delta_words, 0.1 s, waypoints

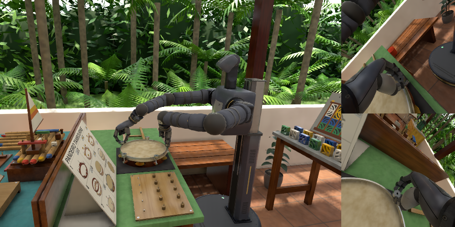R -266 514 1238, -5 100 -1, -100 -5 -3, 15, tips 11 31 123, 24 60 123, 6 62 124, -10 42 56, -22 41 51. L 1 513 1227, 0 100 5, -6 5 -100, 14, tips 19 -32 124, 23 -64 125, 5 -58 124, -10 -41 57, -22 -41 51. Base. Camera 581, 1 26 97, 100 -4 0

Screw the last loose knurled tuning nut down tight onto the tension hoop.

R left 2 up 2 away 1 cw 3 close 15t510525490i499493498m500489495r500501500l500500500 L right 2 up 1 away 1 cw 3 tipright 1 close 13t495473489i498517494m500510495r500498499l500500500 B500500500
